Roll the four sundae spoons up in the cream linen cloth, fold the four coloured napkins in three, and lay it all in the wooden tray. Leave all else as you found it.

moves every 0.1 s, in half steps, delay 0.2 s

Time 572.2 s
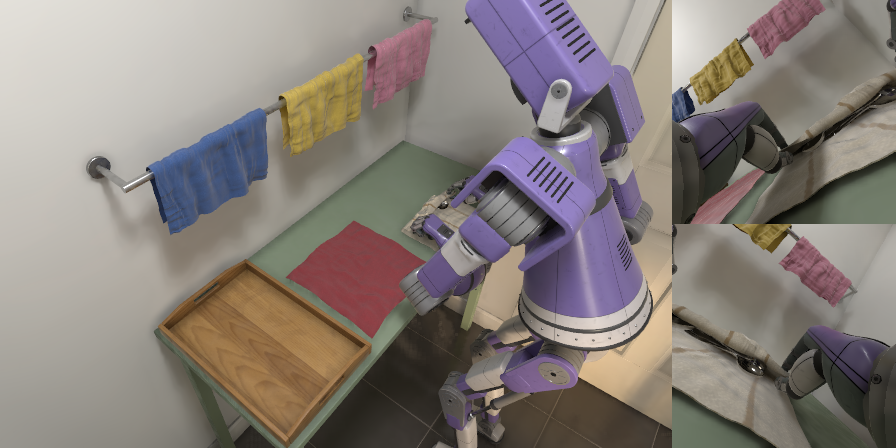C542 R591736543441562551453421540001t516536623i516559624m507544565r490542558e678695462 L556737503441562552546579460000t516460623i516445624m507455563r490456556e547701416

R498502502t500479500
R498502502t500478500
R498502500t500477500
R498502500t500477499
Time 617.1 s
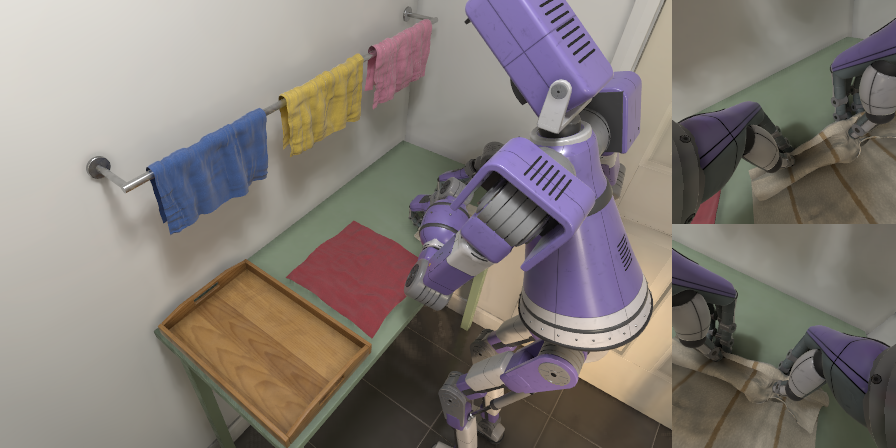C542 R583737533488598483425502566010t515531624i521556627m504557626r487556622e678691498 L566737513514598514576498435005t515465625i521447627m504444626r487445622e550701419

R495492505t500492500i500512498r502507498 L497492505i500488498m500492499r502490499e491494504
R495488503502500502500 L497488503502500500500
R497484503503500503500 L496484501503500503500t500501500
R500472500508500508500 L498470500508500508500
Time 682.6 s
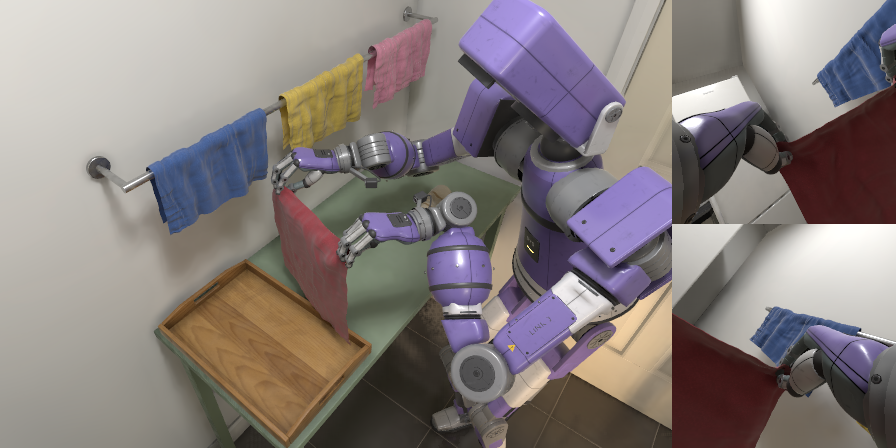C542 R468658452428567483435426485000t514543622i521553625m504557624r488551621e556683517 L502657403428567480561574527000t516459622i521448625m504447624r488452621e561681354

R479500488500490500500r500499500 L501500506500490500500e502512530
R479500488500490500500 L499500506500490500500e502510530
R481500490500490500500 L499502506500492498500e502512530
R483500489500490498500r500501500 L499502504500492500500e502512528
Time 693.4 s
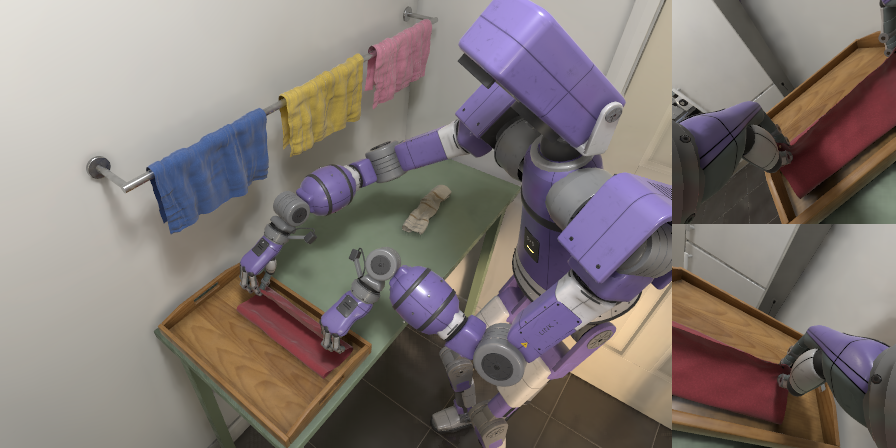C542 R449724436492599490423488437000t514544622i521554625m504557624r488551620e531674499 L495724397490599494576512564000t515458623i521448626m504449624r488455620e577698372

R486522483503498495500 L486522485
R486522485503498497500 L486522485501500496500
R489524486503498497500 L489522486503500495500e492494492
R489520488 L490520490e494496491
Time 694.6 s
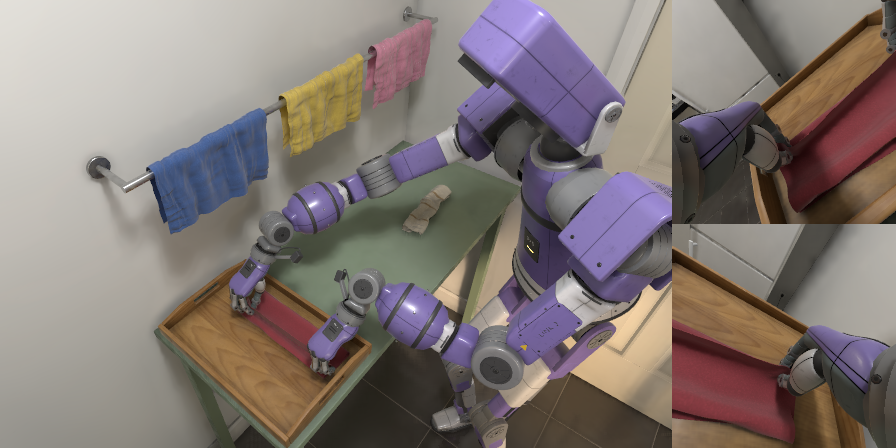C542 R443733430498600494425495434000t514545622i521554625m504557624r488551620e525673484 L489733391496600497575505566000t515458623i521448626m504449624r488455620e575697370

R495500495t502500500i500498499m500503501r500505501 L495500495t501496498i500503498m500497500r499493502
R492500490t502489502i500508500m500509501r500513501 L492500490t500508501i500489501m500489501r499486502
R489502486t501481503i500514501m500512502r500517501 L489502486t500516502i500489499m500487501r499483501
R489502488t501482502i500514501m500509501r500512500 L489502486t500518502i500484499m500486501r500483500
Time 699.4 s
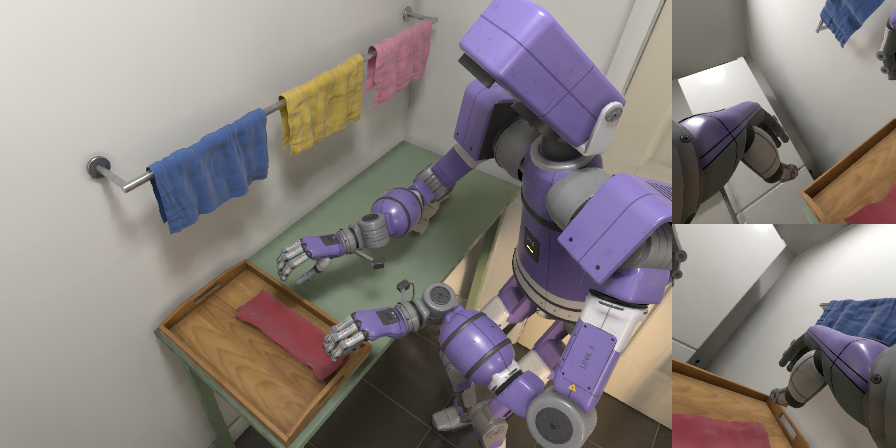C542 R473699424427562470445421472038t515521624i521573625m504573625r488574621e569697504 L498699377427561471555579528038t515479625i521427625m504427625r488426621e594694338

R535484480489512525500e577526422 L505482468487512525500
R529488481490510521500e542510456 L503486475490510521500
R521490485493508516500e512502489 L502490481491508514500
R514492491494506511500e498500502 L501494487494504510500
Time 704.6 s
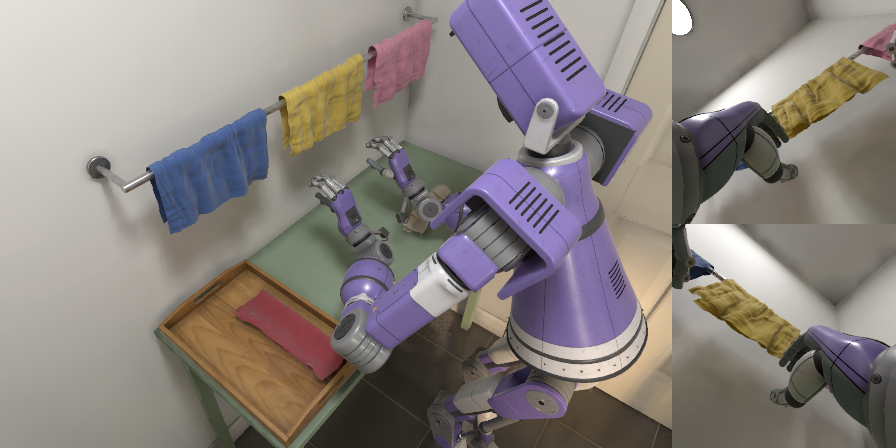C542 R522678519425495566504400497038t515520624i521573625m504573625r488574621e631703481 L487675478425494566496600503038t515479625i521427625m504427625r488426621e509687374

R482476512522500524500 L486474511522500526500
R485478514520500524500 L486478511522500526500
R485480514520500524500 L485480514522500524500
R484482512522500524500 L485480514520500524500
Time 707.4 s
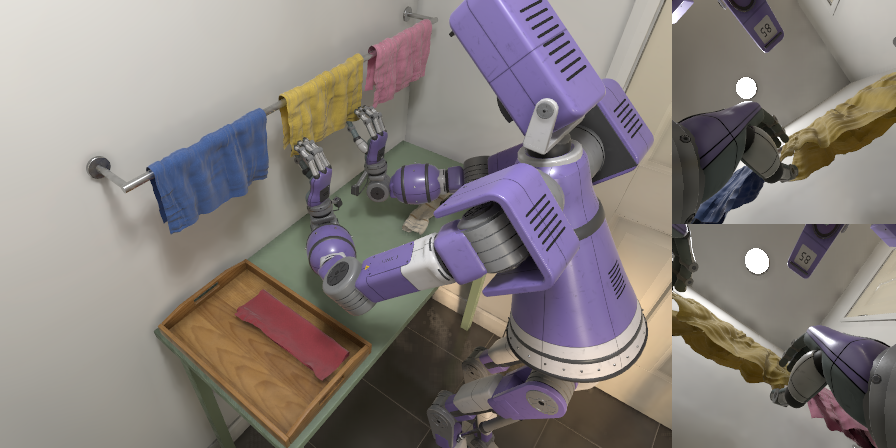C542 R511656528442436550549423458038t515520624i521573625m504573625r488574621e596686500 L477652485442436550452577542038t515479625i521427625m504427625r488426621e506681402

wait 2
Rt500504500i500498500m500497500r500497500 Lt500496500i500502500m500503500r500502500
Rt500506500i500496500m500495500r500495500 Lt500494500i500504500m500505500r500505500
Ri500496500m500495500r500495500 Li500504500m500505500
Rt500504500i500496500m500495500r500495500 Lt500495500i500504500m500505500r500505500
Rt500504500i500496500m500495500r500495500 Lt500496500i500504500m500505500r500504500
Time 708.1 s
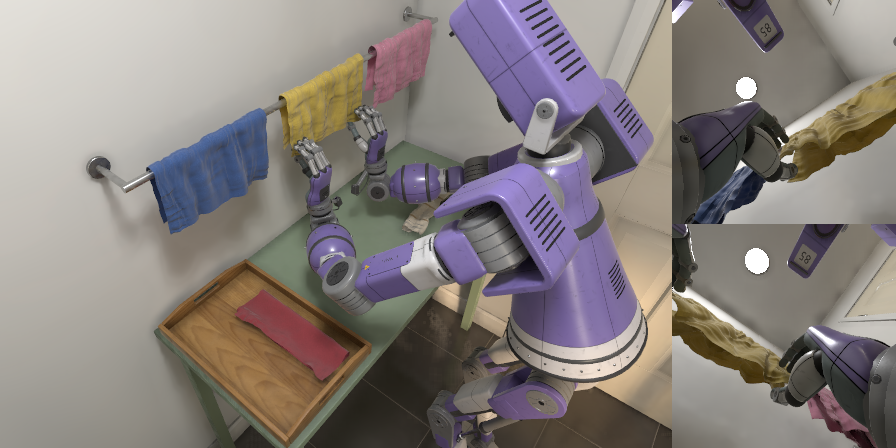C542 R511656528442436550549423458032t515524624i521571625m504570625r488571621e596686500 L477652485442436550452577542032t515476625i521429625m504429625r488428621e505681402

Rt500504500i500496500m500495500r500495500 Lt500495500i500504500m500505500r500504500
Rt500504500i500496500m500495500r500495500 Lt499496500i500504500m500505500r500504500
Rt500504500i500496500m500495500r500495500 Lt499496500i500504500m500505500r500504500
Rt500504500i500496500m500495500r500495500 Lt500495500i500504500m500505500r500504500
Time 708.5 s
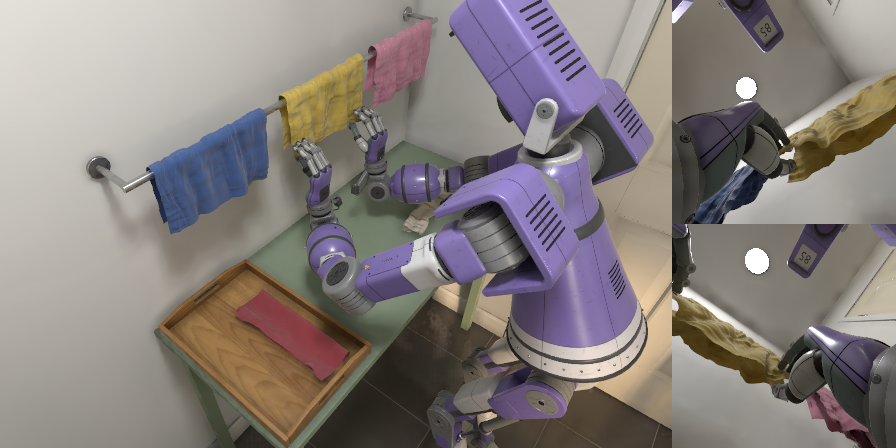C542 R511656528442436550549423458021t515529624i521566625m504564625r488565622e596686500 L477652485442436550452577542021t516470625i521434625m504436625r488434621e505681402

Rt500504500i500495500m500495500r500495500 Lt500495500i500504500m500505500r500504500
Rt500504500i500495500m500495500r500495500 Lt500495500i500504500m500505500r500505500
Rt500504500i500495500m500494500r500495500 Lt500495500i500504500m500505500r500505500
Rt500504500i500495500m500494500r500495500 Lt500495500i500505500m500506500r500505500
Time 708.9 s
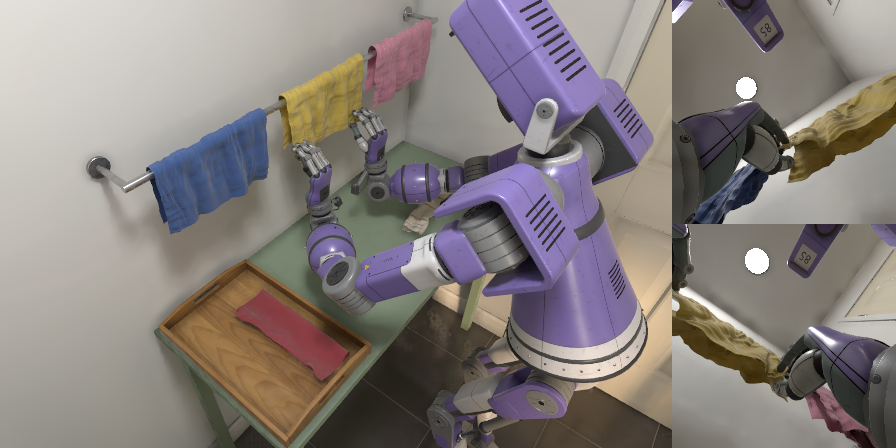C542 R511656528442436550549423458011t515534624i521561625m504558626r488559622e596686500 L477652485442436550452577542010t515465625i521439625m504442626r488439621e505681402

Rt500504500i500495500m500494500r500495500 Lt500495500i500505500m500506500r500505500
Rt500504500i500495500m500494500r500495500 Lt500494500i500505500m500506500r500505500
Rt500505500i500494500r500495500 Li500505500m500505499r500505500
Rt499506500i500494499m500497499 Lt500494499i500506500r500505500
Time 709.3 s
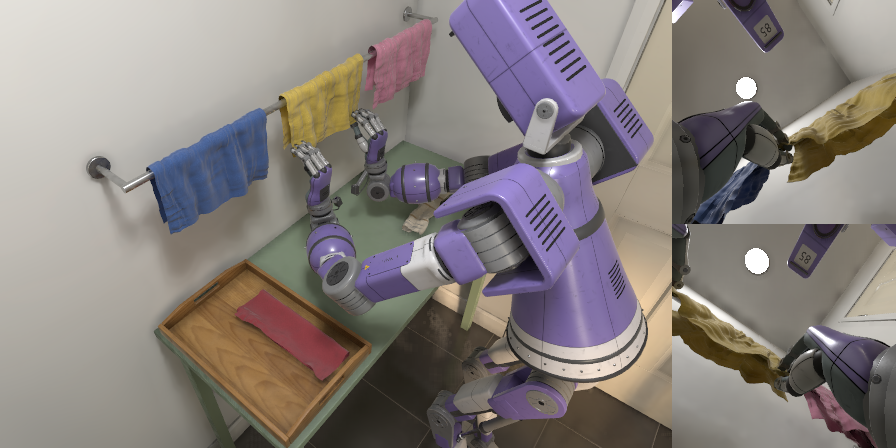C542 R511656528442436550549423458000t515538624i521555626m504551626r488552622e596686500 L477652485442436550452577542000t515459625i521444625m504449626r488445622e505681402

Rt500508499i500494498 Lt500497499i500507499r500505500
Rt500507497i499495498m500497498 Lt500492498i499504499r500503500
Rt500513495i499492497m501495497 Lt500485496i499507498m501505498
Rt501518493i498489496m501494497 Lt501479493i499509496m501506497
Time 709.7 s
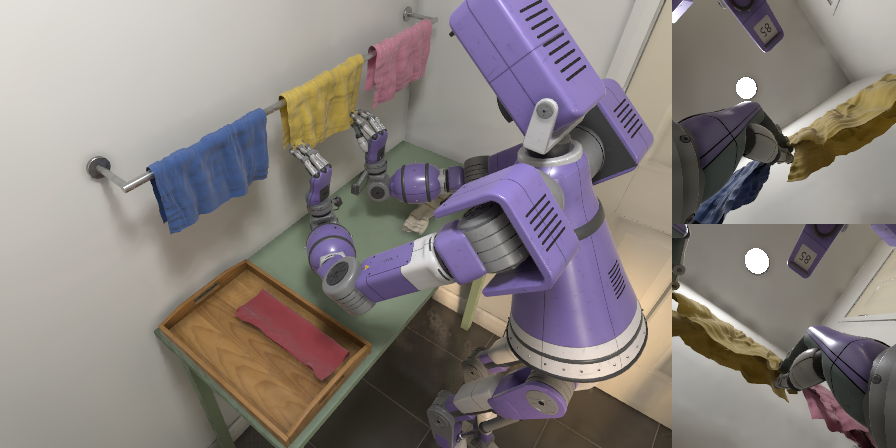C542 R511656528442436550549423458000t515539626i522552626m504549627r488547622e596686500 L477652485442436550452577542000t515460626i522447626m504451627r488452622e505681402

Ri499489496m501494497 Lt502478493i499510496m501507497
Lm500507496
Lt501480493
hold
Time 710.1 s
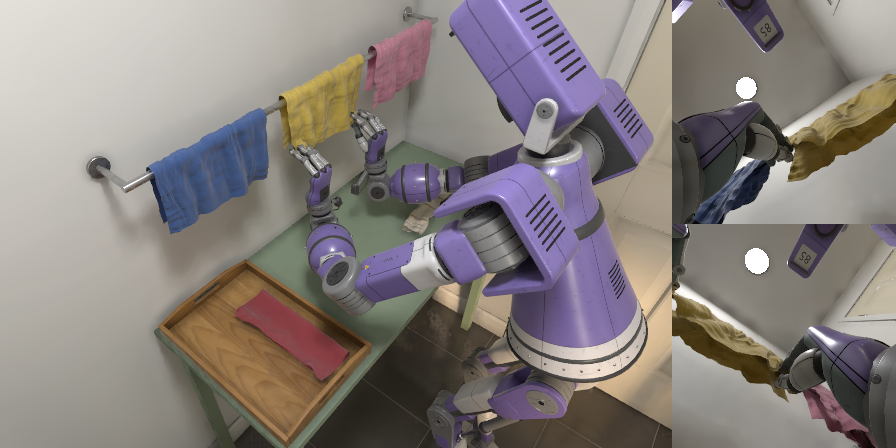C542 R511656528442436550549423458000t515539625i521551626m504548626r488547622e596686500 L477652485442436550452577542000t516457626i522446627m504451627r488453622e505681402

hold
hold
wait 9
R503500497497500497500 L503500497498500498500
R507500494494500493500 L507500494495500495500
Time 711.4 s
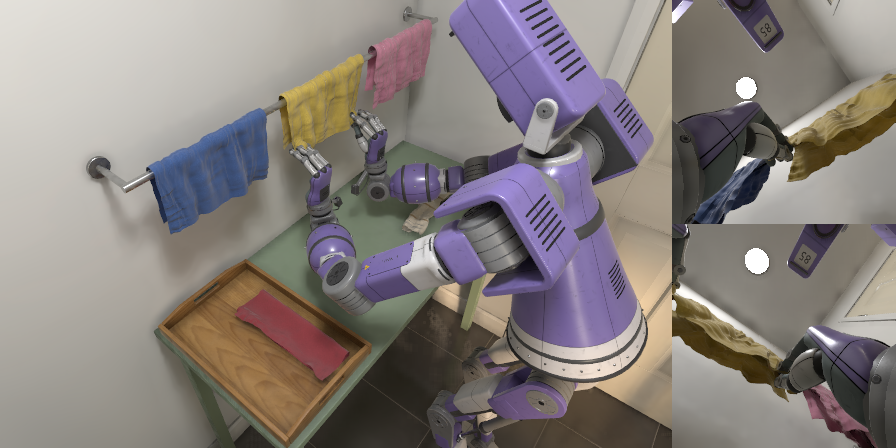C542 R511656528442436550549423458000t516540625i522551626m504548626r488547622e596686500 L477652485442436550452577542000t516456625i521446627m503452626r488453622e505681402

R512500491492500490500 L512500489492500490500
R517500486489500486500 L517500484488500484500e492502453
R519500484486500485500 L519500484486500483500
R519498484486500485500 L519500484486500485500
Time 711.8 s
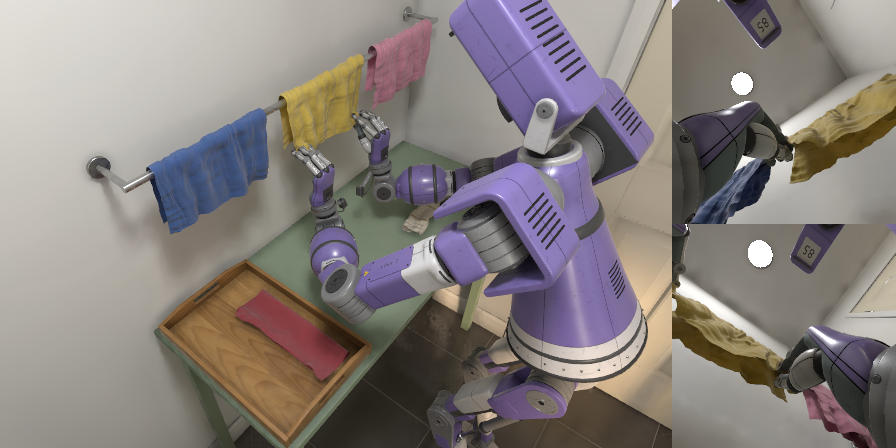C542 R513656526438442553544418462000t516540625i522551626m504548626r488547622e601688501 L479652484438442553456581538000t516456625i521446627m503452626r488453622e505681398

R517498486486500485500 L519498484486500485500
R517500486486500485500 L517498486486500485500
R514500487489500488500 L514500489489500488500
R510500490494500491500 L508500492492500493500
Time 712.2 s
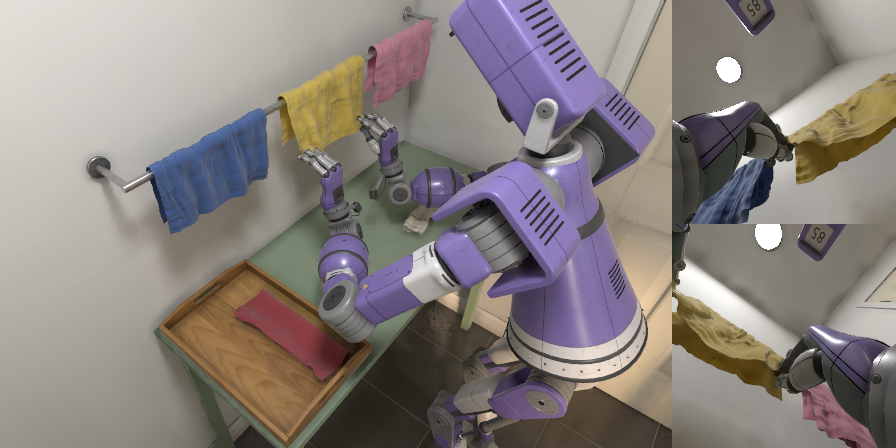C542 R516656523432456559533410471000t516540625i522551626m504548626r488547622e613692501 L483652481432456558467590529000t516456625i522445627m503452626r488453622e504682387

L503500495497500497500
R502500500500500498500
hold
hold
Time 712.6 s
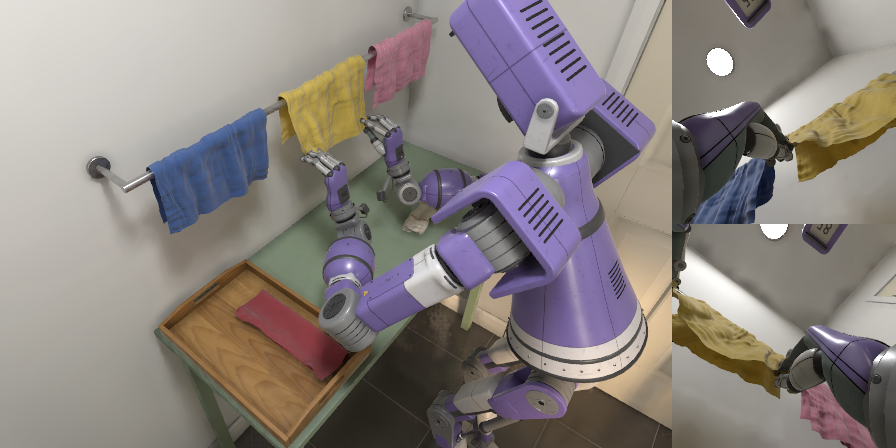C542 R518656522430462561528407475000t516540625i522551626m504548626r488547622e619693500 L484652479430463560472593524000t516456625i522445627m503452626r488453622e504682382

hold
R502500500498500498500 L502500500497500497500
R505498497495500495500 L503500497494500493500
R511496494489500488500 L508502492490500490500
R514494491486500485500 L512500487487502486500
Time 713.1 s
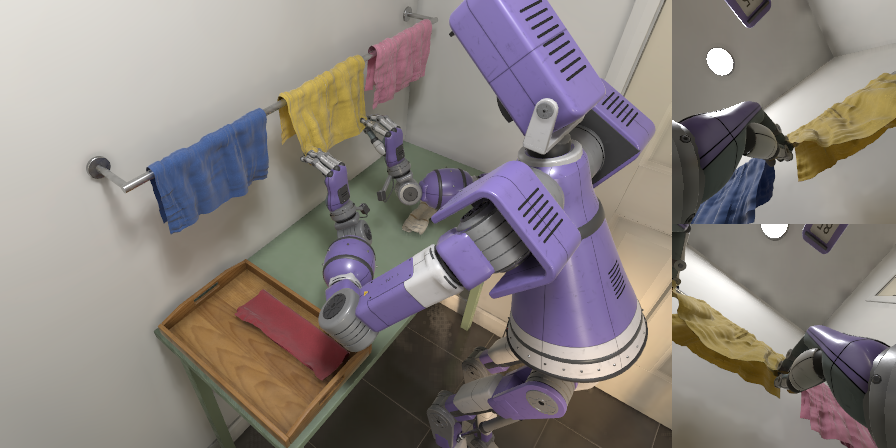C542 R518656522430463561528407476000t516540625i522551626m504548626r488547622e620693500 L484652479429463561472593524000t516456625i522445627m503452626r488453622e504682382

R518492488486500483500 L512500487486500483500
R518492488484500483500 L512500487486500481500
R518494488484500483500 L512502487486500483500
R518492488486500481500 L512502487484500483500
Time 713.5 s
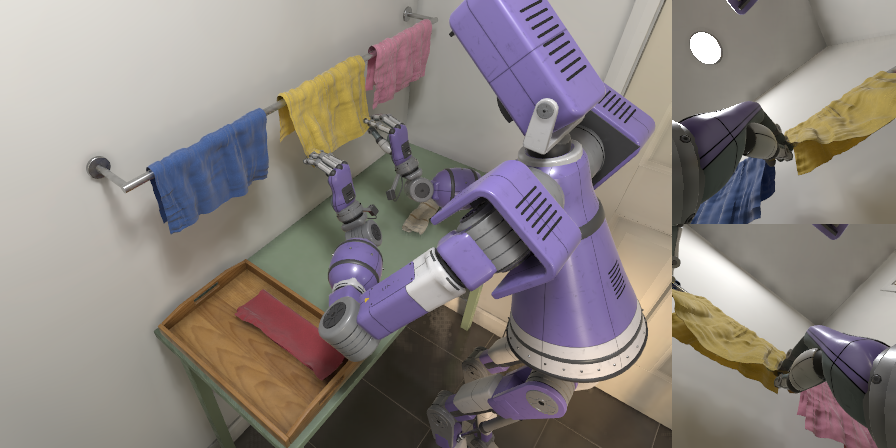C542 R521656520426477564517403485000t516540625i522551626m504548626r488547622e627695499 L486653477426477564482597515000t516455625i522445627m503452626r488453622e504682376

R518492488486500483500 L510502488484500483500
R516494488486500485500 L510500490486500483500
R510496492489500488500 L508500492489500486500
R507496494492500492500e509506486 L505500495492500492500
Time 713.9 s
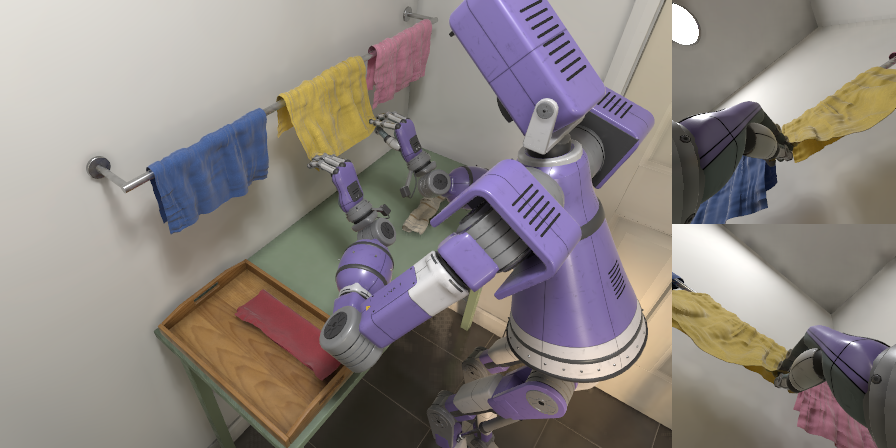C542 R525655517425494565504400496000t516540625i522551626m504548626r488547622e634697495 L488654475425494565495600504000t516455625i522445627m503452626r488453622e505681371

Re504504489 L502500498
R502500498
hold
hold
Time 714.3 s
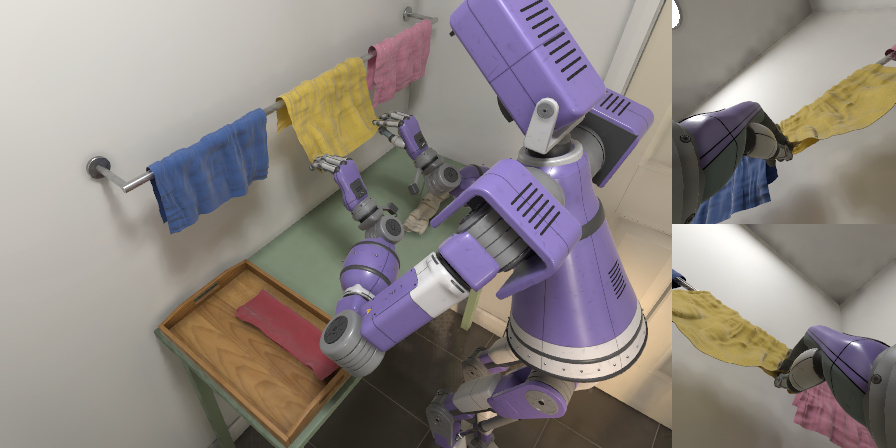C542 R526654516424504565497400502000t516540625i522552626m504548626r488547622e636698492 L490654473424504565503600497000t516455625i522445627m503452626r488453622e505680368

hold
hold
B495500501
B484500502
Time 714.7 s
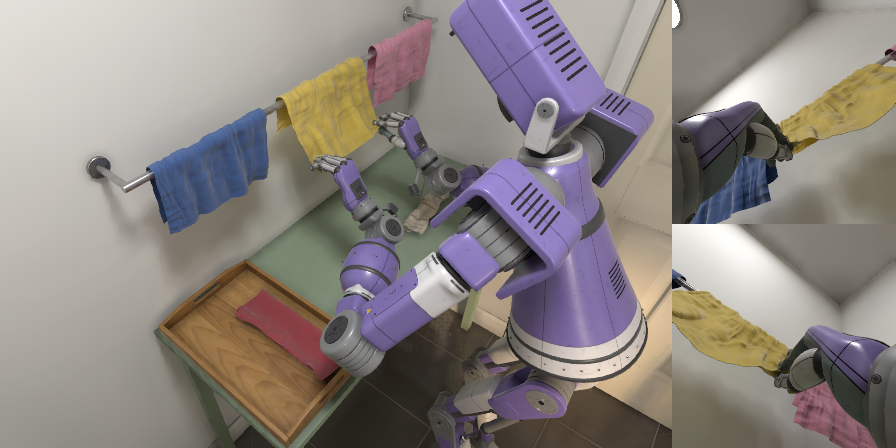C542 R527655516424504565497400502000t516540625i522552626m504548626r488547622e636698492 L490655473424503565502600498000t516455625i522445627m503452626r488453622e505681368

B469500503
B455500505
B446500506
B443499506
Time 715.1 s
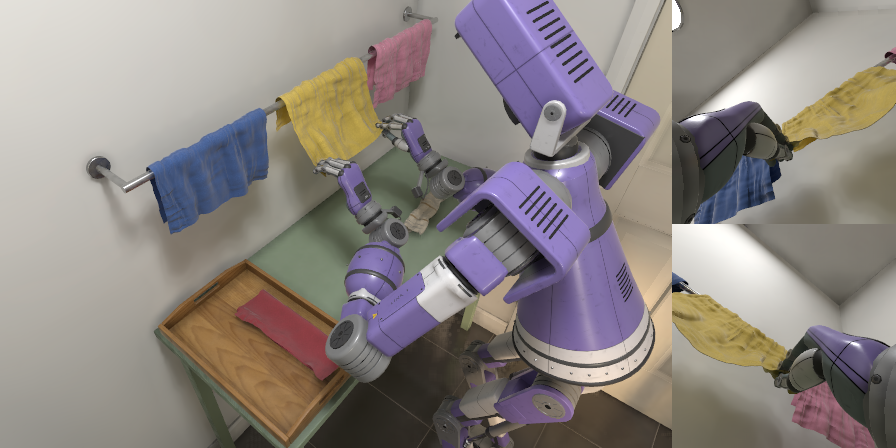C542 R530655512424504565497400503000t516540625i522552626m504548626r488547622e640698488 L493655469424504565503600497000t516455625i522445627m503452626r488453622e510681364

B446499506
B456500505
B467500504
B483500502
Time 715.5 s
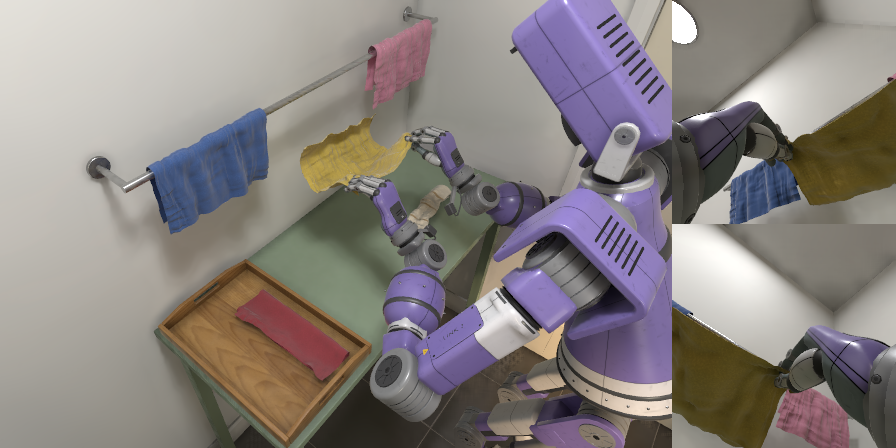C542 R547654493423503564498400502000t516540625i522552626m504548626r488547622e656698473 L511654450423503564502600498000t516455625i522445627m503452626r488453622e528681346

hold
hold
hold
hold
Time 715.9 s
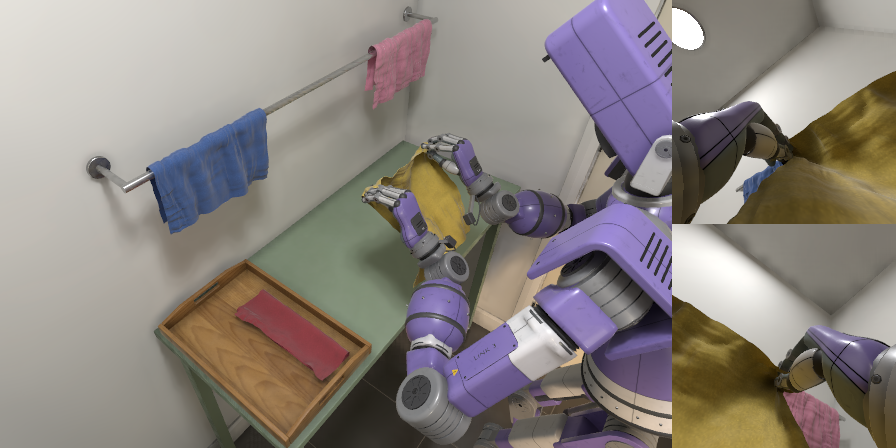C542 R553654487422503563498400502000t516540625i522552626m504548626r488547622e663698467 L518654443422503563502600498000t516455625i522445627m503452626r488453622e536681339

hold
hold
hold
hold
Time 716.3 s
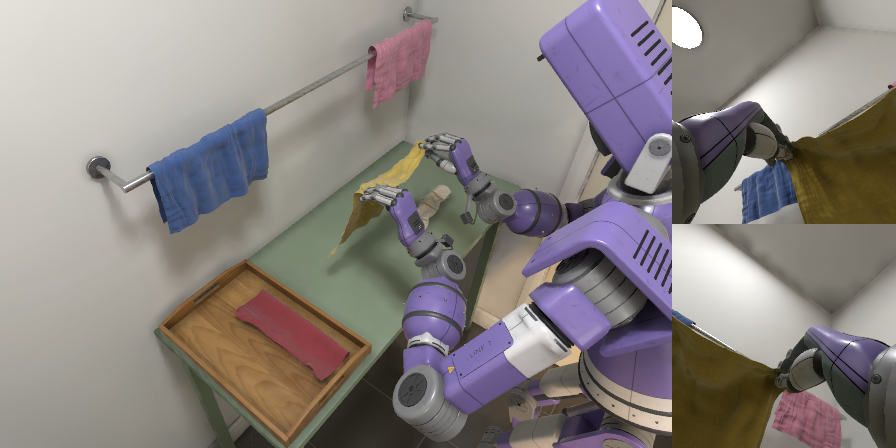C542 R553654487422503563498400502000t516540625i522552626m504548626r488547622e662698467 L517654444422503563502600498000t516455625i522445627m503452626r488453622e535681340

hold
hold
hold
hold
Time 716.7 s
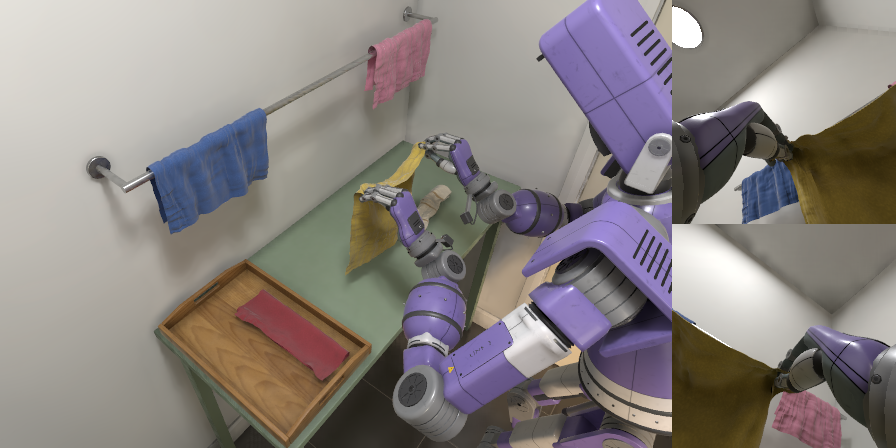C542 R552654487422503563497400502000t516540625i522552626m504548626r488547622e663698467 L517655444422503563502600498000t516455625i522445627m503452626r488453622e535681340

hold
hold
hold
hold
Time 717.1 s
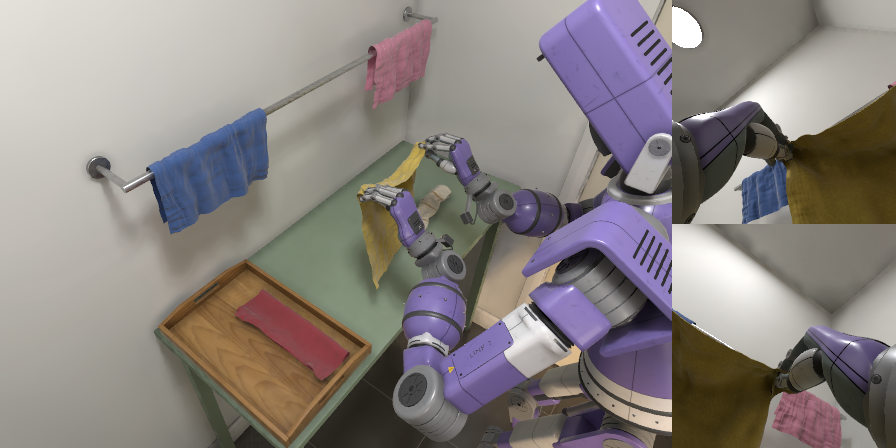C542 R552654487422503563497400502000t516540625i522552626m504548626r488547622e663698467 L517655444422503563502600498000t516455625i522445627m503452626r488453622e535681340

hold
hold
hold
hold
